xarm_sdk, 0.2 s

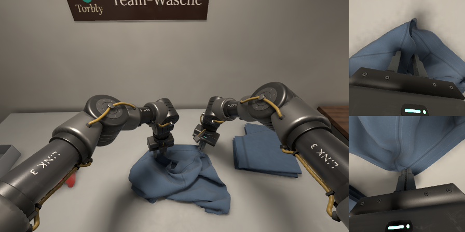R 644 -133 30, -1 13 -99, 50 86 11, 2. L 606 71 32, 2 11 -99, 35 -93 -10, 33. Base. Head 0 42. Camera 134 0 705, 74 0 -67, 0 -100 0
right.set_servo_cartesian([643.6, -133.2, 30.1, 173.7, -4.4, 150.2])
right.set_gripper_position(15)
left.set_servo_cartesian([605.8, 71.4, 32.2, -174.5, -3.5, 20.1])
left.set_gripper_position(255)
base.move(0.0, 0.0, 0.0)
head.move(0.0, 42.1)

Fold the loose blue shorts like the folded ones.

right.set_servo_cartesian([643.6, -133.2, 30.0, 173.7, -4.4, 150.1])
right.set_gripper_position(0)
left.set_servo_cartesian([606.0, 71.4, 32.7, -174.6, -3.5, 20.1])
